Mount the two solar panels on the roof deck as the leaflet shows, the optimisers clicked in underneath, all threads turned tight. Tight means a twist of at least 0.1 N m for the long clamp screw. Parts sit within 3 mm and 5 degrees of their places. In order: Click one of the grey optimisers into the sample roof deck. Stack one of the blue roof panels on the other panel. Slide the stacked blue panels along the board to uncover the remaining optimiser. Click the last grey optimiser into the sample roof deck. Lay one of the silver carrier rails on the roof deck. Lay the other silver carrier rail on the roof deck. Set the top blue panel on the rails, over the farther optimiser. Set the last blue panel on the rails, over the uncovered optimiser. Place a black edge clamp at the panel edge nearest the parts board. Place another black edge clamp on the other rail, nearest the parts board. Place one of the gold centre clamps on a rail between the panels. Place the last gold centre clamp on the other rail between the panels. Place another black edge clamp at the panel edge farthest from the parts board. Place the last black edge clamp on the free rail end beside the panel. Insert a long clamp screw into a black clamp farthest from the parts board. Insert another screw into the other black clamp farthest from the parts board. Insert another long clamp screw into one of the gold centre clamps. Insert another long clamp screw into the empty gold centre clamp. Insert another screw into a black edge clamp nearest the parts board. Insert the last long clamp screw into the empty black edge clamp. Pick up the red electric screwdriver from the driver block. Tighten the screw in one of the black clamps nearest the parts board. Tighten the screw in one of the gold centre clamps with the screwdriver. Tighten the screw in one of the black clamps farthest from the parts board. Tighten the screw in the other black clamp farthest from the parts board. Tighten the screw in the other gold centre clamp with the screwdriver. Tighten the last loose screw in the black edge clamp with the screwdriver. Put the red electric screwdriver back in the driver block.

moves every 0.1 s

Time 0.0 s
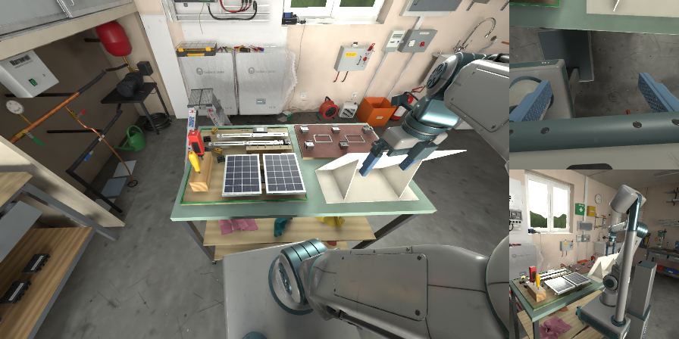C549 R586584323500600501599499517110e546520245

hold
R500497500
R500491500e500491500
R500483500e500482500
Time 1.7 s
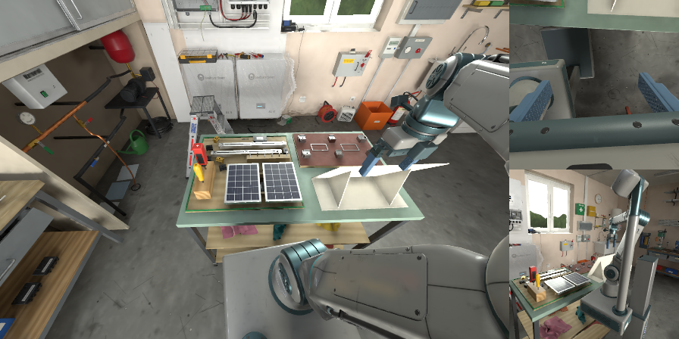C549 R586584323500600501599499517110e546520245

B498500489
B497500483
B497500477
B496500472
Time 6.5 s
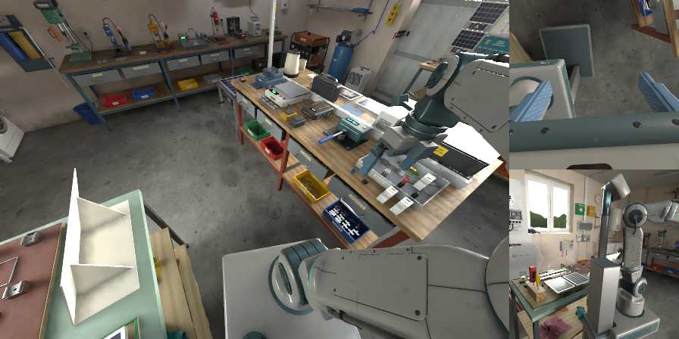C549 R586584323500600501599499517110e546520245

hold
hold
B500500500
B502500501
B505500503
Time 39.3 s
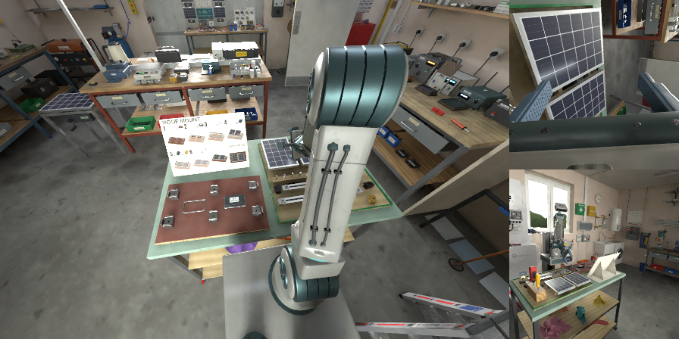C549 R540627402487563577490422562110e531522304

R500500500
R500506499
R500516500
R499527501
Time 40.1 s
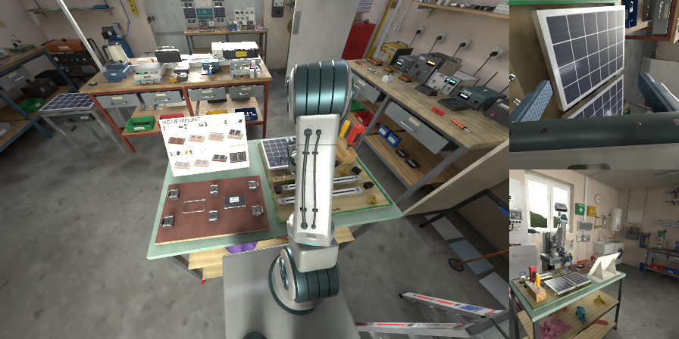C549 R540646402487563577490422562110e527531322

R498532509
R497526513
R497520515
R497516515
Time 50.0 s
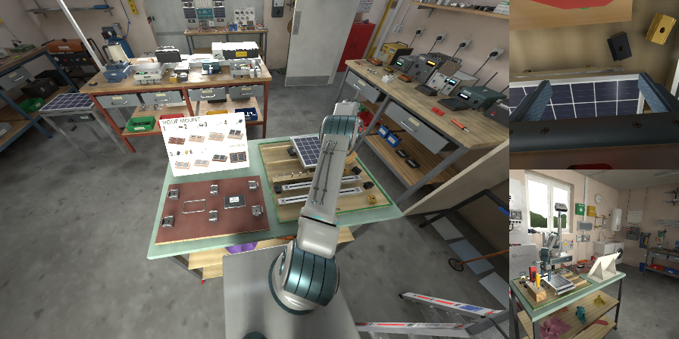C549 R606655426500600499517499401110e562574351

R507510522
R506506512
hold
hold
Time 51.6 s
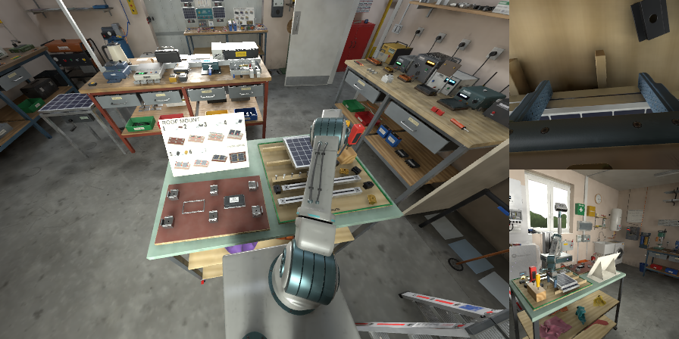C549 R592670427500600500516500401110e557578355

R452499493
R452500493
R453500493
R454500492
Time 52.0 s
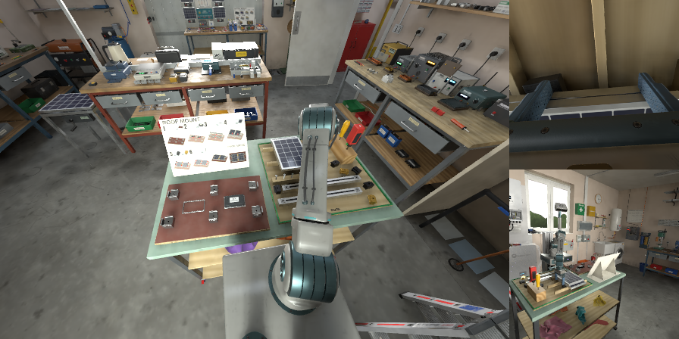C549 R575670425500600500516500401110e545569354

R454499492
R454499492
R455500493
R463500494
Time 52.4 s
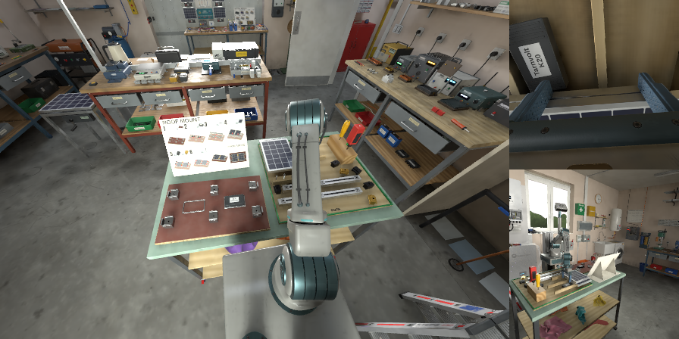C549 R557670421500600500516500401110e534563351

R472499496
R488494498500500500500
R500487500
R505477501
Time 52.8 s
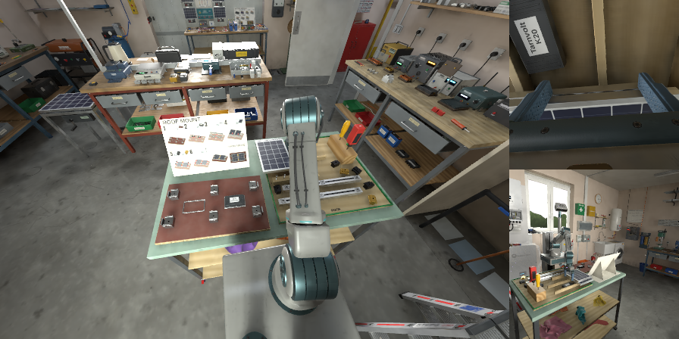C549 R551666420500600500516500401110e531560350

R506471501
R504474501
R503481500
R503489500
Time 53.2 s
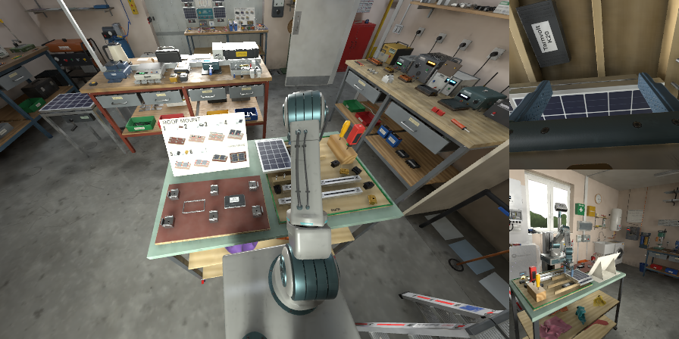C549 R553656421500600500516500401110e531555347

R501496500
hold
hold
R502500503500492500500
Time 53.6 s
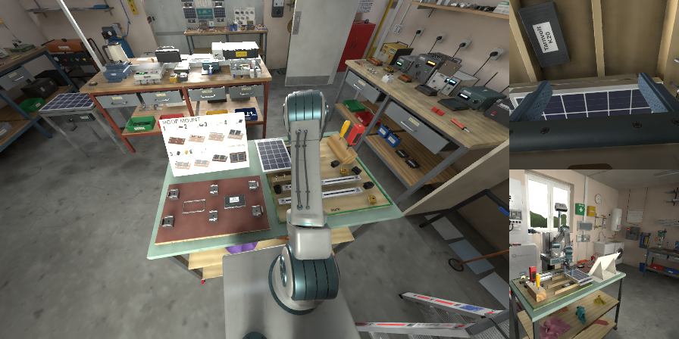C549 R553656421500600500518500402110e531555347

R504499507500483500500
R506499511500474500500
R506499514500467501500
R507499517500460501500
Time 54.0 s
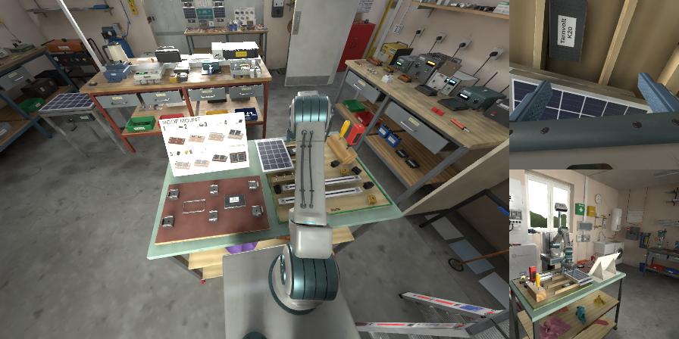C549 R555655426499600500556500417110e536558348

R509499519500456500500
R509499519500454500500
R509498519500453500500
R509498519500453501500
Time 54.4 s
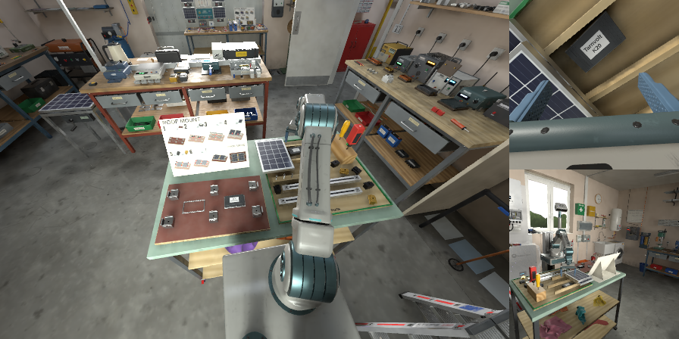C549 R559655434500600500596500471110e543565352

R509499518500455501497
R508502516500461500500
R506505513501469500500
R503510507500482500500
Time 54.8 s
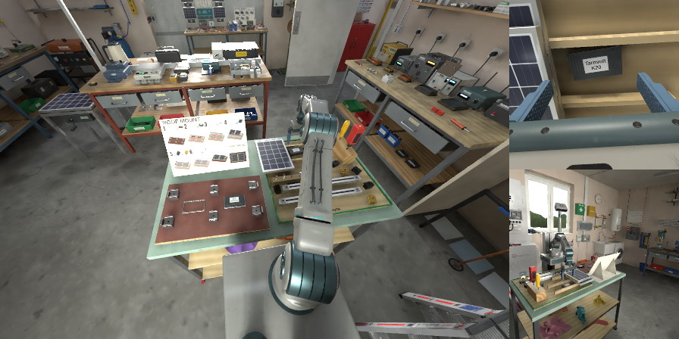C549 R562656440500600500597500523107e548575356

R502513503500492500500
R500509501
hold
hold
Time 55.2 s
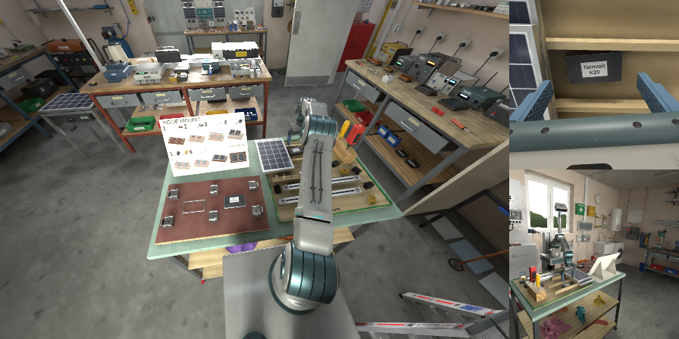C549 R562659441500600500596500527107e549578357

R500500500
R500503500
R500512499
R500522499500500500495
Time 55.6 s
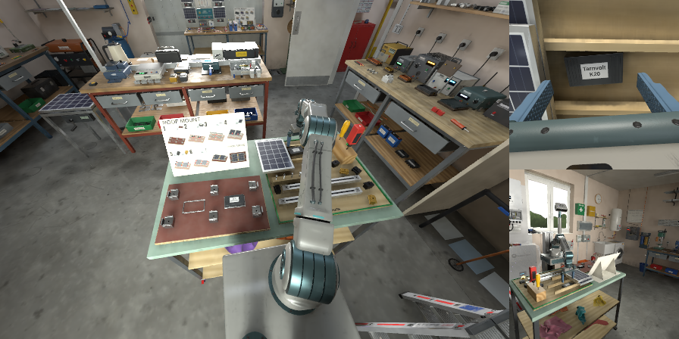C549 R562661441500600500596500527107e549578357

R501527499
R501526500500500500493
R500523499
R500519500
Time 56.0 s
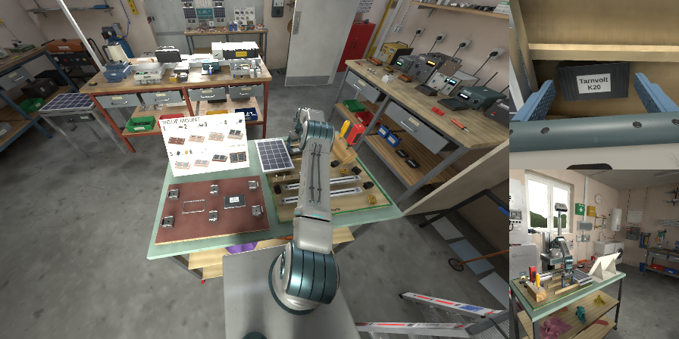C549 R562673440500600500596500527100e549584359

R500512500
R500505500
hold
hold
hold
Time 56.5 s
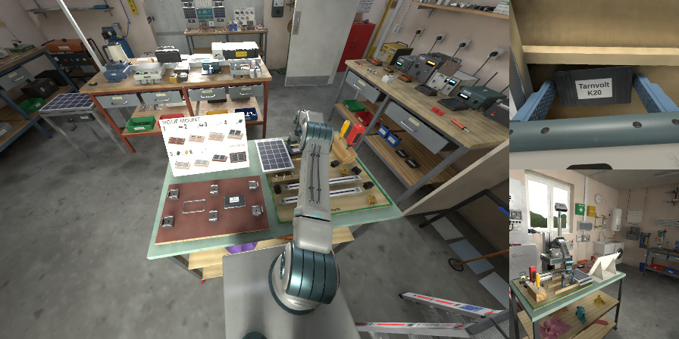C549 R562675440500600500596500527100e549585359

R500499500500500500460
R500499500500500500460
R500500500500500500460
R500500500500500500490
R500500500500500500490
R500500500500500500490
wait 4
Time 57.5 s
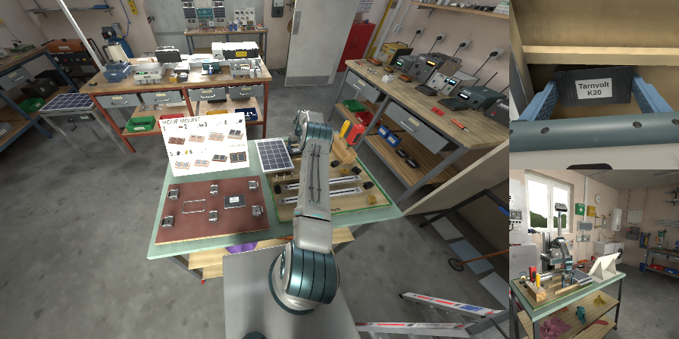C549 R562675440500600500596500527089e549585359

R500488500
R500474500
R498461499
R495458496
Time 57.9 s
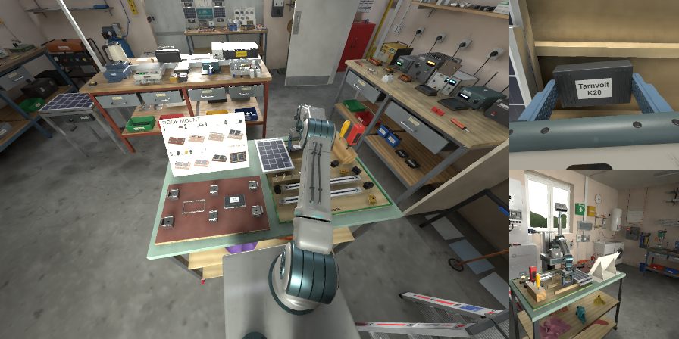C549 R562666440500600500596500527089e549580358

R489462492
R481469487
R468480477500501500500
R456490469
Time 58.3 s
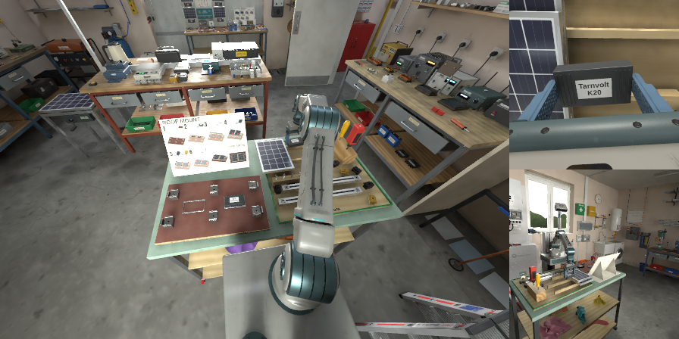C549 R554653434500600500597500526089e545565352

R448498463500502500500
R445501461
R444502460499502500500
R444503460
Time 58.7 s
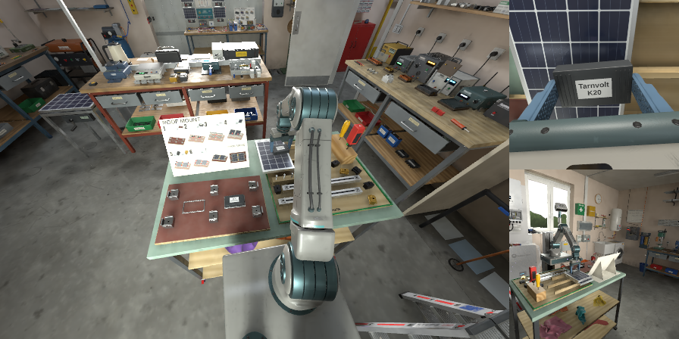C549 R531654418500600500597500524089e533550343

R444503460500501500500
R444503460500502500500
R444502460
R444503460499501500500
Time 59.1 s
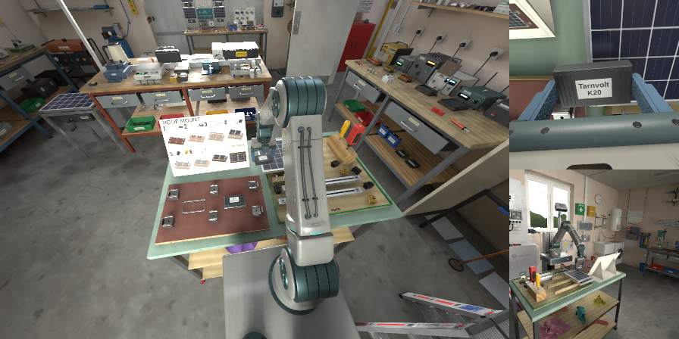C549 R507655401500600500598500521089e521541334

R444503461500502500500
R444503461
R444502460500501500500
R444503460499501500500
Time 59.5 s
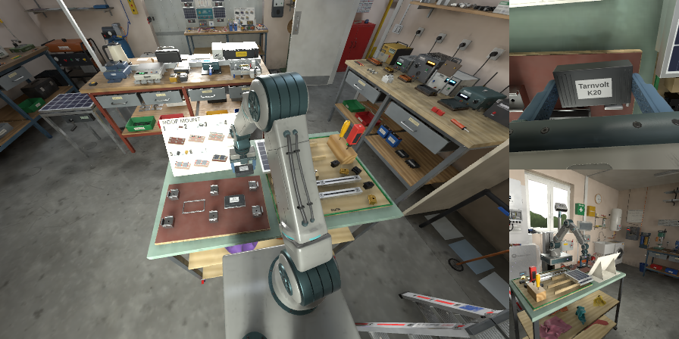C549 R483657384500600500598500519089e509537326

R444503461500502501500
R444503461500502501500
R444503461500502500500
R444503461
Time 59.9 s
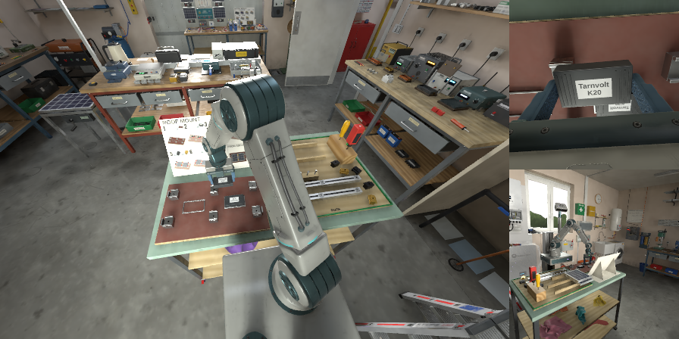C549 R459658367500600500599500516089e497537319

R444503461500501500500
R445503461500501500500
R450504464500502500500
R457507470
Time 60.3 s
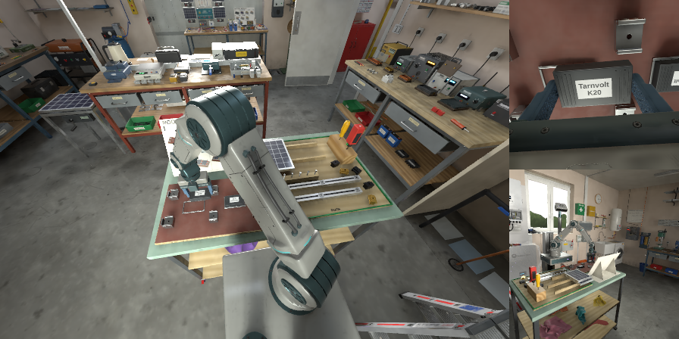C549 R436660351500600500599500514089e484539312

R473511482
R489515492
R498510498
hold
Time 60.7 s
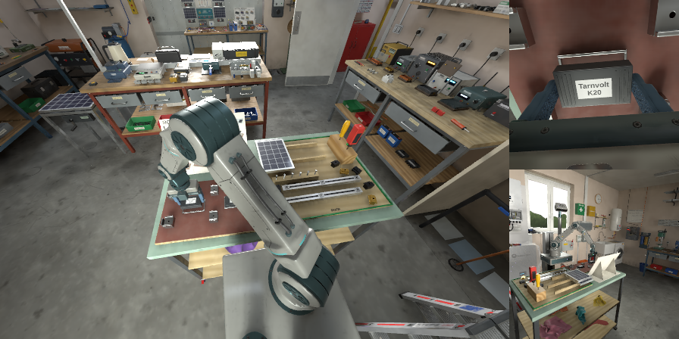C549 R428665345500600500599500514089e478543311

R500499500
hold
hold
hold
R501507500
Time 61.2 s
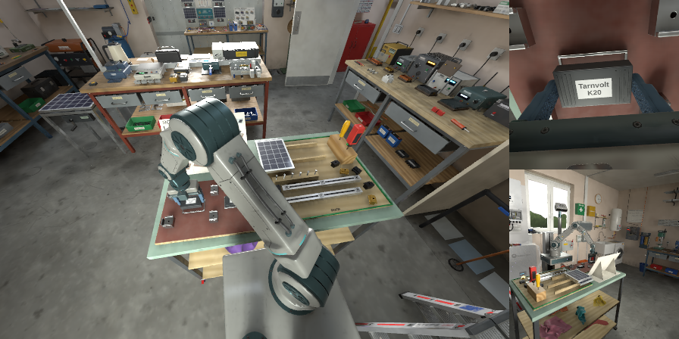C549 R428665345500600500599500514089e478543311

R500515500
R500517500500501500500
R500513500
R501511500
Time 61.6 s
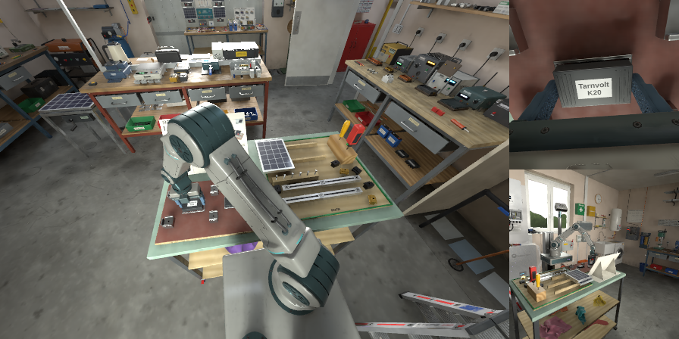C549 R428672345500600500599500513089e475547313

R501511500
R500511500
R500514500
R500515500
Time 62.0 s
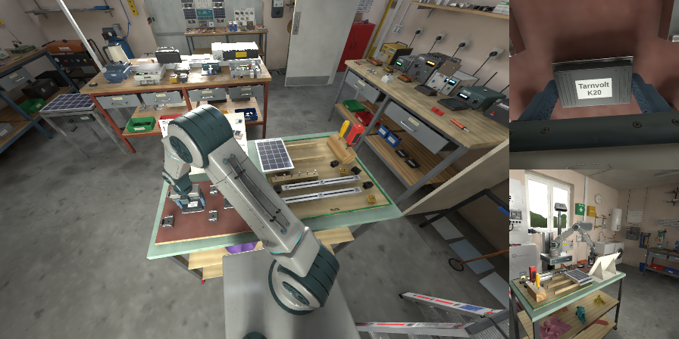C549 R427673346499600500599501513090e474548314

hold
hold
R500509500
R500505500
R500503500
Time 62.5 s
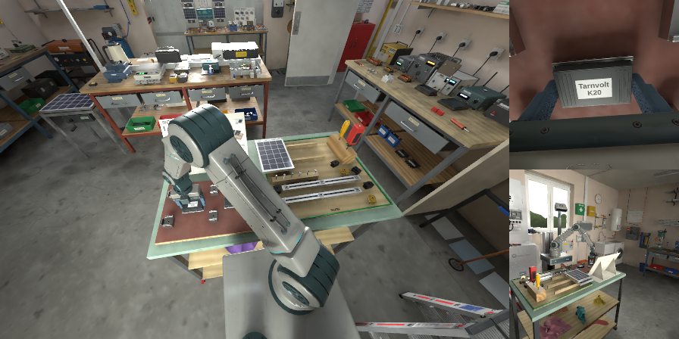C549 R428673346499600500599501513089e475547314

R500501500
hold
hold
R500499500
R500498500
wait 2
R500498500500500499514
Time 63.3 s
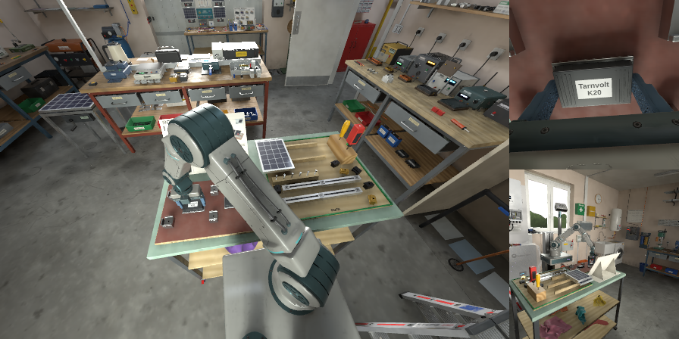C549 R428673345499600500599501513089e475547313

hold
hold
hold
R502495500
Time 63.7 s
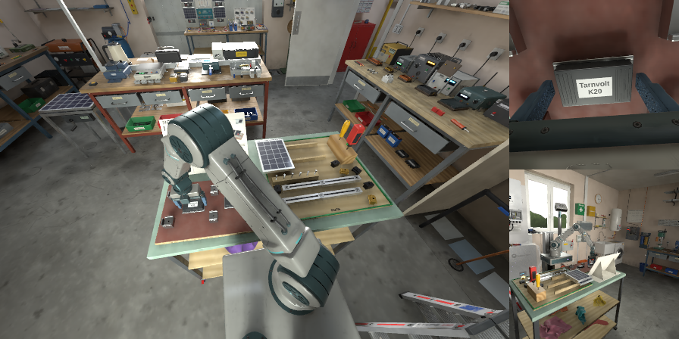C549 R428673345500600499599500513103e475547313

R503485500500499500500
R510478501500497500500
R521477502500493500500
R537483503500489500497
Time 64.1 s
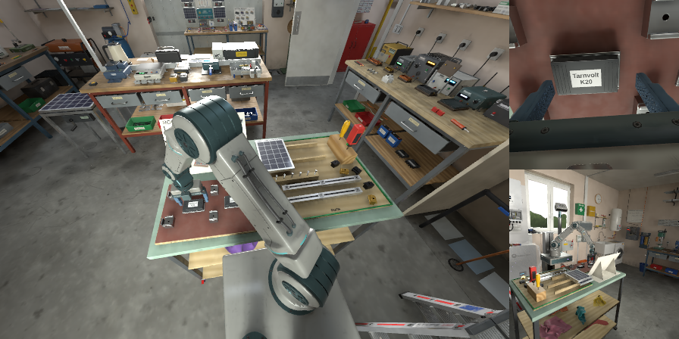C549 R432665346500600500598500518103e481541311

R554491505500484500500
R564497506500481500494
R566499506499480500500
R566500505499480500494
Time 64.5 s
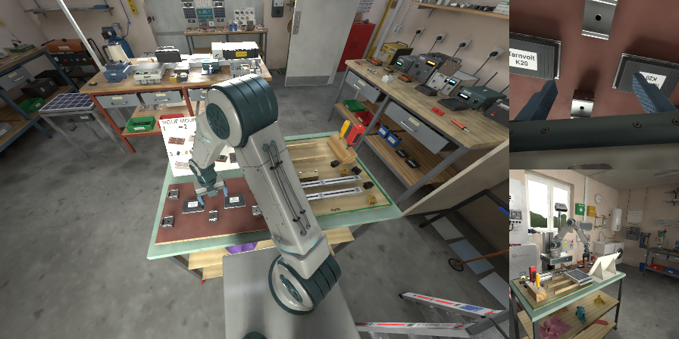C549 R457662348500600500590500543096e497533313

R566500505500480500500
R567500505500480500495
R567500506500480500500
R566500506499480500495
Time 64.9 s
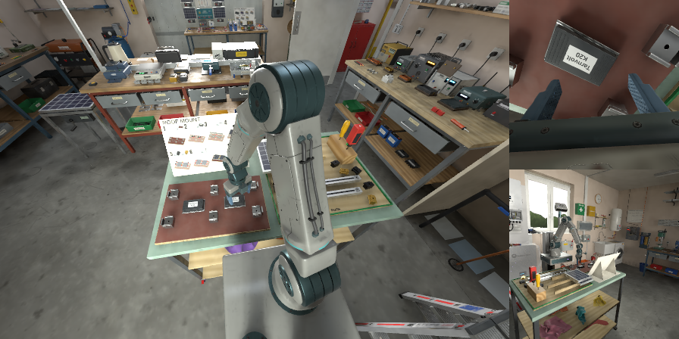C549 R486663351499600500574500568085e514529315

R566499506499480500500
R566499506500479499495
R566500505500479500500
R566500506500480500495
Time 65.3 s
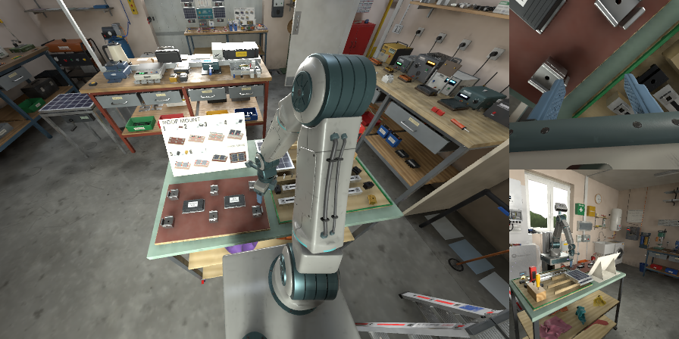C549 R514662353500600500550501587075e531527315

R566500506500480500500
R566499506500480500495
R566499506500480500500
R566500506500480500495
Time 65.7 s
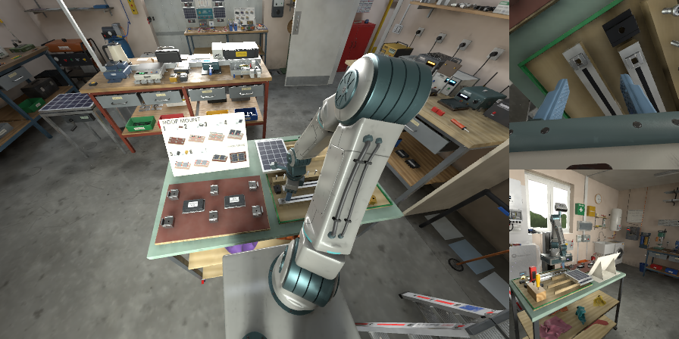C549 R542662356499600500523501597065e549527312

R566500506500479500500
R563500505500480500495
R558500505501482499500
R547500504501486499494
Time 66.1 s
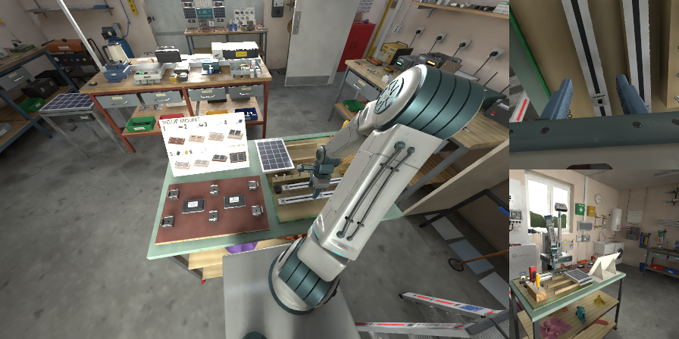C549 R569662359500600500494500600055e565531309

R534500503500490500500
R521500502500493500500
R509500501
hold
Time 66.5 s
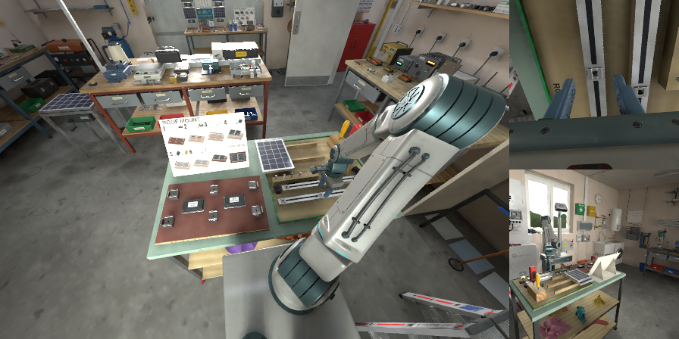C549 R579662359500600500483500599049e571533308

hold
hold
R501508501
R502516501500500500496
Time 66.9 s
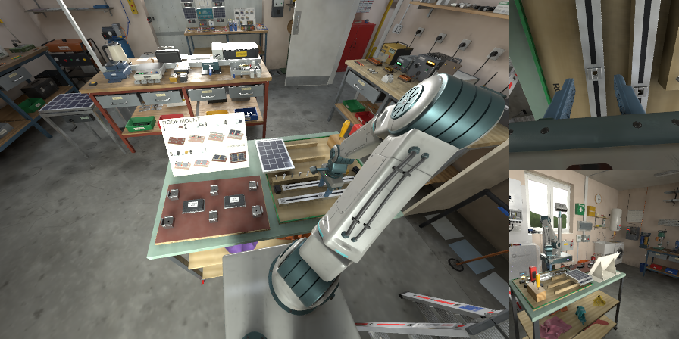C549 R580663360500600500483500599049e571533309

R503520501
R503520500500499500500
R501517500
R500514500
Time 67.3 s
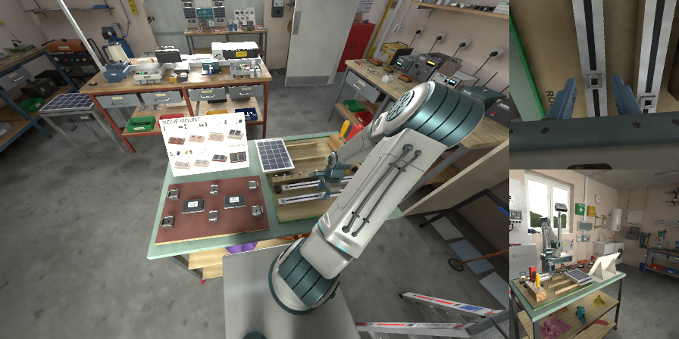C549 R580671360500600500482500598045e574538314

R500509500
R500504500
hold
hold
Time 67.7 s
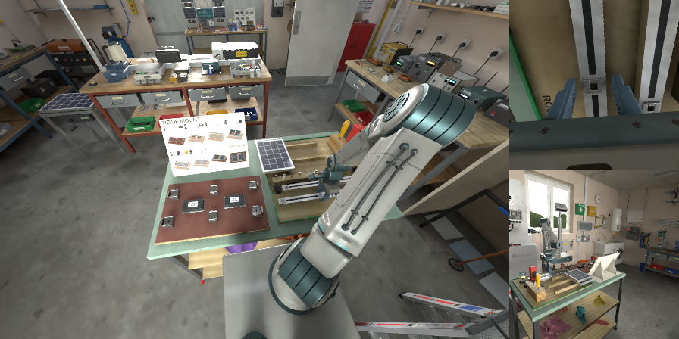C549 R580674360500600500482500598045e575540315

R500500500500500500460
R500500500500500500460
R500500500500500500460
R500500500500500500490
R500500500500500500490
R500500500500500500490
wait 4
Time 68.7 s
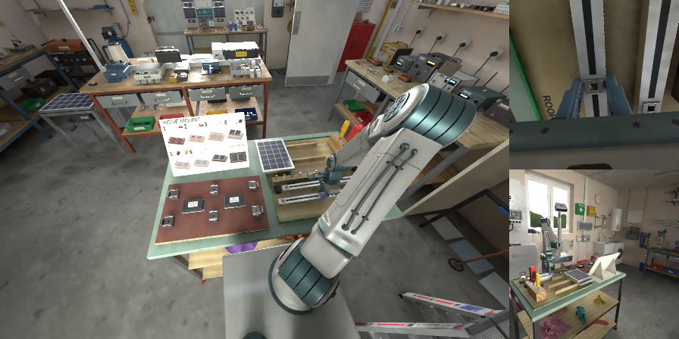C549 R580674360500600500483500598030e575540315

R499489500
R498477500
R493469499
R485468498
